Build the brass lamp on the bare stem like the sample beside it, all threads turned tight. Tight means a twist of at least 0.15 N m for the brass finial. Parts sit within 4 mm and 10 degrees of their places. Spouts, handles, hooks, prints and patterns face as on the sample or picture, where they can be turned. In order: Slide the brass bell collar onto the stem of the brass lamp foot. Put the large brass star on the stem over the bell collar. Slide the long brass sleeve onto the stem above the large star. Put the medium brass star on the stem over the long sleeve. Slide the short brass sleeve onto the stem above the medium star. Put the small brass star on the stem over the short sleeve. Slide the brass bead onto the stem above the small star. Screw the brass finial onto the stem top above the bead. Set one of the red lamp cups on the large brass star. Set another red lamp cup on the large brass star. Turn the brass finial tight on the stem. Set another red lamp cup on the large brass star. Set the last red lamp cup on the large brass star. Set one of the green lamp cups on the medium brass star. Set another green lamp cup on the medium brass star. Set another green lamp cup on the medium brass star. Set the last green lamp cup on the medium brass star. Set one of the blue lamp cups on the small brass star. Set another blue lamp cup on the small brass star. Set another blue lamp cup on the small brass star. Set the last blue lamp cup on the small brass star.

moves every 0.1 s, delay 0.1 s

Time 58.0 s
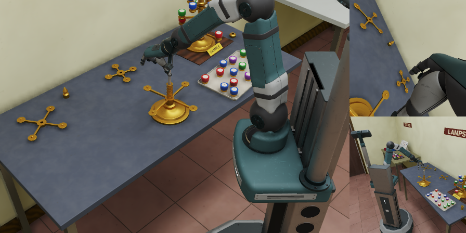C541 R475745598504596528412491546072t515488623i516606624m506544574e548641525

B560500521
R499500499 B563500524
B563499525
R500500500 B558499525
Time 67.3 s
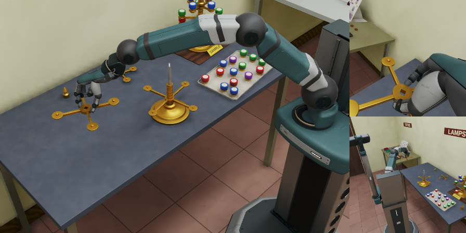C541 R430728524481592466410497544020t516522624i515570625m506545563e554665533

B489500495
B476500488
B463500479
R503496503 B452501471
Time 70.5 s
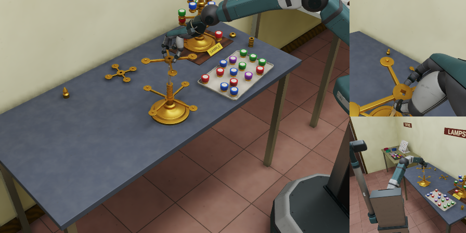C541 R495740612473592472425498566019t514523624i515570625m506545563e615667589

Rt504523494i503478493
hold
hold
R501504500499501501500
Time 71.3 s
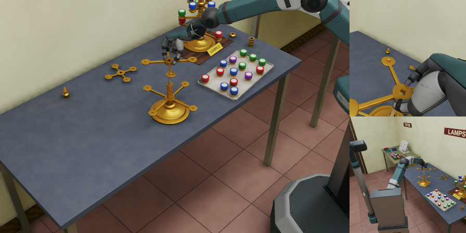C541 R495744613471591472426497567019t516523624i515570625m506545563e614668589

R500515500
R500523500t501522494i503479494
R500531500
R501538500
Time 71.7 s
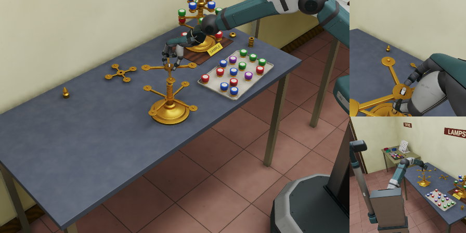C541 R495753613471591472426497567020t516522624i515569625m506545563e611672590

R501538500
R501529500500500500500
R500519500
R500508500
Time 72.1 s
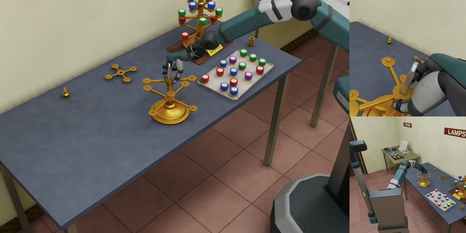C541 R495767613471591472426497567020t516523624i514570625m506545563e607677591

Rt502521494i504480494
hold
hold
R500499500502498498500t502524493i503477492
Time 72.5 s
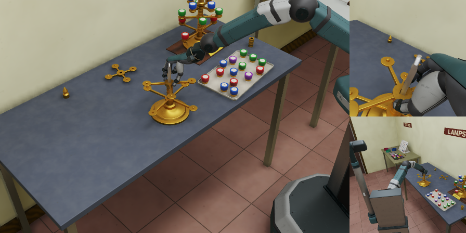C541 R495769613471591472426497567019t516523624i516570626m506545563e607678591

R499499500503496497500t502526492i502475491
R499499500503496498500
Rt502528491i503474491
hold
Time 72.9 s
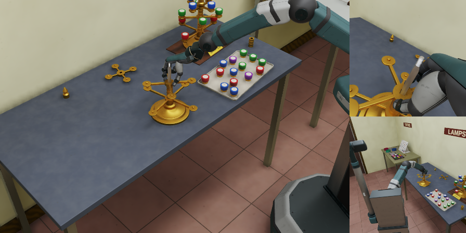C541 R495769613475593474423497564019t516523624i514569625m506545563e607678591

Rt502527492
Rt502526492i504475492
Rt502525493i504476493
R500500500t502524493i504477493
R500501500t502523494i504478494
Rt501522494i503479494
Rt501521494
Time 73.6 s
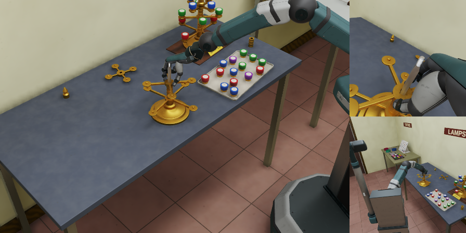C541 R495769613475593474423497564019t516523624i515570625m506545563e607678591

Ri503480494
hold
R500501500t500511498i502489498
Rt500500501i499500500
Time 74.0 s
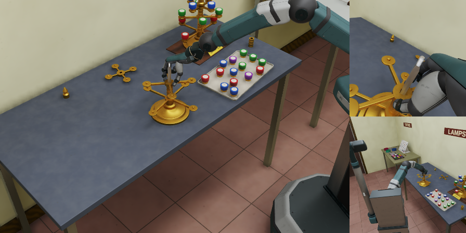C541 R495769613475593474423497564019t516523624i515570625m506545563e607678591

Rt500498500i499502500
Rt500496500i499504500
Ri500504500
Rt500497500
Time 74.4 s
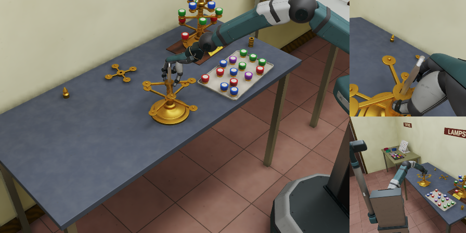C541 R495769613475593474423497564024t516520625i514573626m506545563e607678591

Rt500499500m500499504
Rm500499506
Rt499495500i500506500m500501507
R500499500m500500506
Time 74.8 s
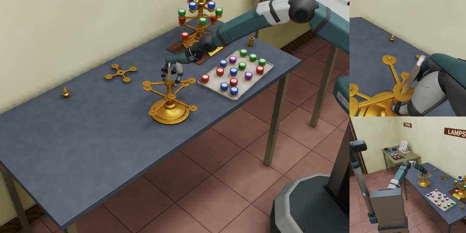C541 R495769613475593474423497564027t516518624i515575626m506544567e607678591

Rm500500506
R501499500
R502495501t500499500i501500500
R503489503500501500500
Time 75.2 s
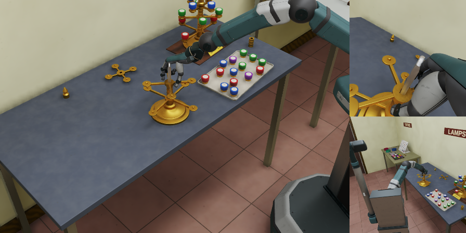C541 R495769613475593474423497564034t515513625i514581626m506544573e607678591

R504485504
R504485505
R503489504
R502494502
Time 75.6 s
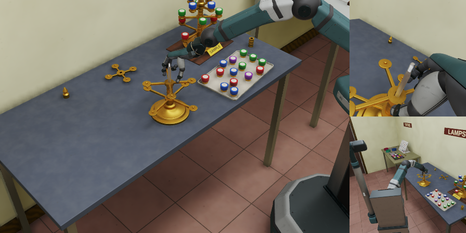C541 R497763614474593474424497565034t515513625i515581626m506544574e609674591

hold
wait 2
Rt500499500i500501500m500500501
Rt500494501i501508501m499500512
Rt500485501i504516501m498514535
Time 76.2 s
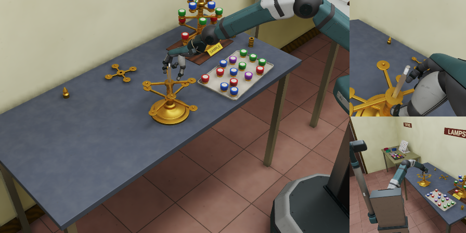C541 R497762615475593474424497565036t515511625i516583626m506543576e610674591

Rt500479499i506522499m499537547
Rt500481497i506515498m501558538
Ri505510497m502545518
Ri503504499m502528503
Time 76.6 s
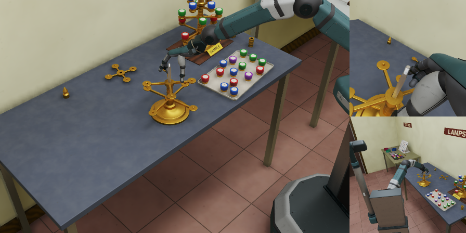C541 R497762615475593474424497565093t515490623i522603625m506593626e610674591

Rt500498500m501513500
Rm500508500
R503499503499501500500t500515502i500488501m500489500
R512498514499503500500t500517502m500489500
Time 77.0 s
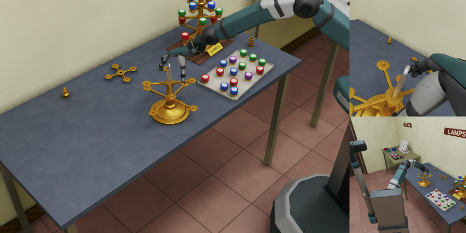C541 R497762615475593474424497565096t515490624i524603625m507604626e610674591

R522497527499506500500t500515501i500487501m500489500
R530497537499508501500t500510500i500489500m500488500
R534500541499509501500t500510500i500488500m500488500
R536504543500509500500t500512500i500490500m500488500
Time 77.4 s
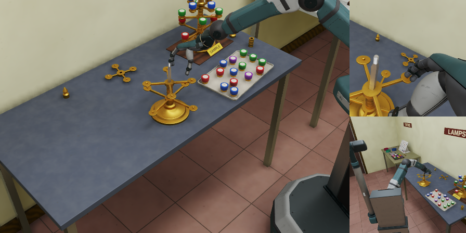C541 R509761629471593476432497573063t515508625i524586626m507586626e616668596

R537507544500510500500t500510500i500489500m500489500
R537509545499510500500t500504499i500498499m500497499
R537510544499510500500t500498500i500499500m500498500
R537509544499510500500t500502499i500497499m500497499
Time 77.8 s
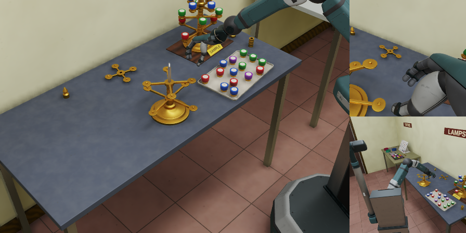C541 R524765647467592479443498582048t515516624i524579625m507579625e622665603

R537509543500510501500t501518497i499489499m500489498
R537510543500510501500t500501500i500499500m500499500
R537510544499511500500t501514498i500494500m500493499
R538509545499511500500t500493501i501503501m500503501
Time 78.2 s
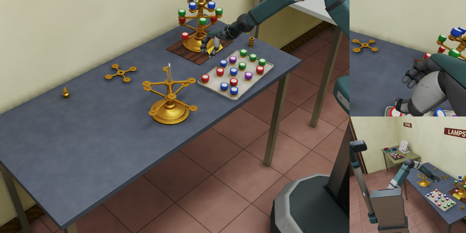C541 R539769665463592484456498590036t515523624i523574625m507573625e627664610

R538509544500511501500m500502501
R538510543500511501500
R537510543500511500500
R537510544499511500500
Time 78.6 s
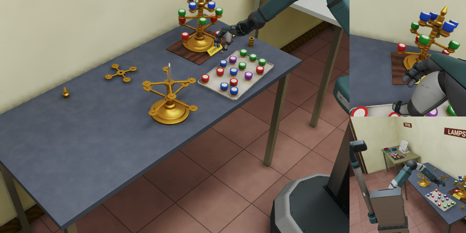C541 R555773683460591489471499596041t515519624i524575626m507575625e632665617

R537509544500511501500
R538509543500510501500
R538509543500510501500
R538510543500510501500
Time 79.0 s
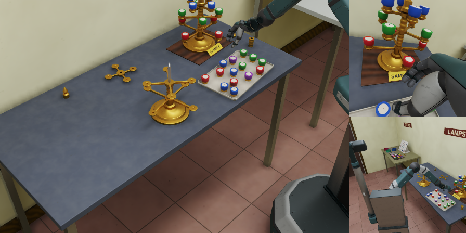C541 R570777701457590495486499599041t515519624i524575626m507575626e637669626

R537510543500510501500
R538510543500510501500
R538509543500510501500
R538510543500510501500
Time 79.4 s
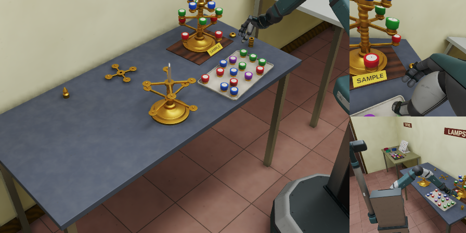C541 R584780716456590500499499600041t515519624i524575626m507575626e641673632

R537511543500509501500
R536514543500509501500
R531517539500508501500
R520520529500505500500
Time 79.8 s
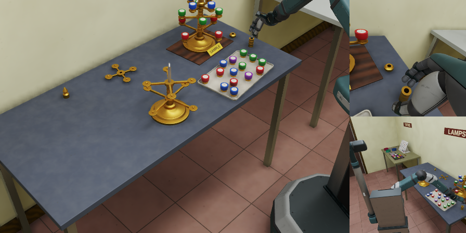C541 R600787736455589506514500599041t515519624i524575626m507575626e648683643

R510520517500503500500
R504512508
hold
R501499500501500500500
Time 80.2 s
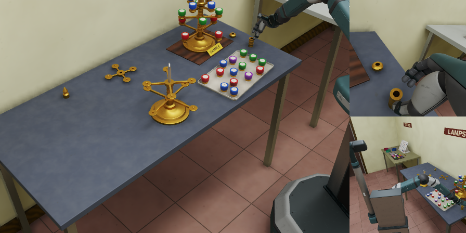C541 R602792741455589507517501599041t515519624i524575626m507575626e648689646

hold
hold
R497510501
R493519501500499500500
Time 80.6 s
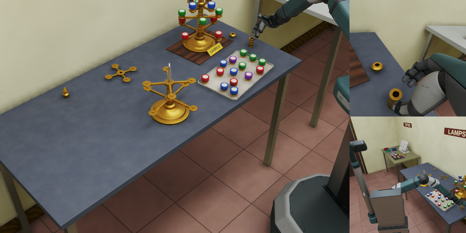C541 R602793741455589508517500599041t515519624i524575626m507575626e648690646

R492522501
R494516501500499500500t500506500i500493500m500494500
R497510500t500512500i500487500m500488500
R498505500t500512500i500487500m500487500
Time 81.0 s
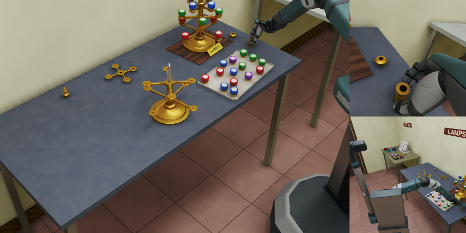C541 R599801741455589507515500599031t515523624i524569626m507570626e647697648

Rt500510500i500493499m500494499
R500500500t499500500i500499499m500495499
Rt500505498i499495498
Rt501512496i498491498m499493498
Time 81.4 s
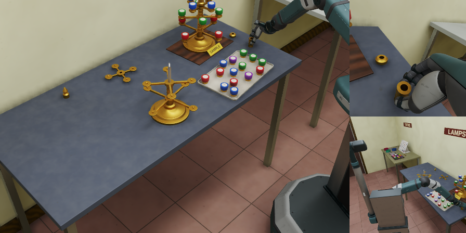C541 R599801741455589507515500599021t515528624i524564625m507563625e646697648

Rt502516495i498491498m499493497
Rt501513497i499493499m499495498
R500497500i499492498m500495498
R498486498
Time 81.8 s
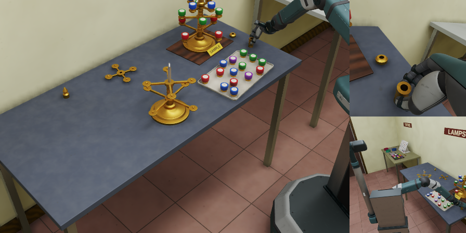C541 R599801741455589507515500599019t515529624i524563626m506562625e646697648

R495473494500499500500
R487467483500497500500t502514496m500494498
R479468473500495500500t502515495i499491497
R473472465500494500500t502517495m500493497
